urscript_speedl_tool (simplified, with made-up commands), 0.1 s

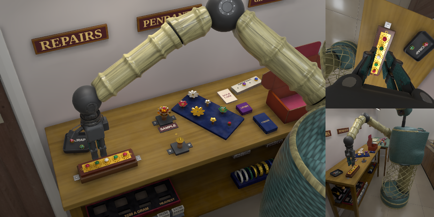R -229 974 808, 0 100 0, -38 0 93, 26. Base. Camera 1095, 0 70 72, 100 1 0

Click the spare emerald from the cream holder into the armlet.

speedl(in_tool([-0.049, -0.017, -0.077, 0.00, 0.00, 0.00]), a=5)
rq_move(195)
set_base([0.000, 0.000, 0.00])
